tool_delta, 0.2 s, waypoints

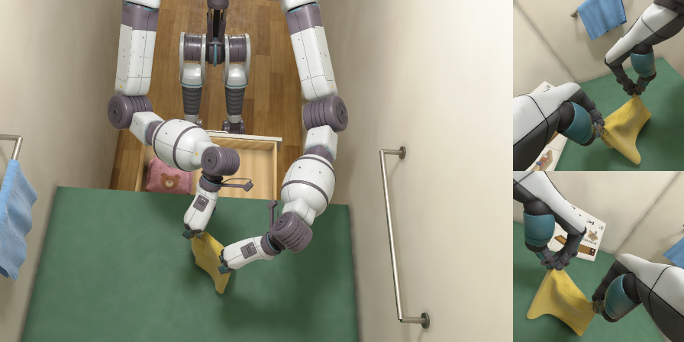R -21 1381 493, -5 99 -14, -51 -14 -85, 0, tips 18 44 152, 27 59 154, 7 57 152. L 81 1380 407, -14 99 2, 90 11 42, 0, tips 21 -54 151, 29 -69 155, 6 -62 152. Base. Camera 2385, 10 88 46, 99 -11 0

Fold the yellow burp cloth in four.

R488503488495502480500t506524491i502485493m500496498 L523511488506496481501t503480492i499518493m500502499 B500500500
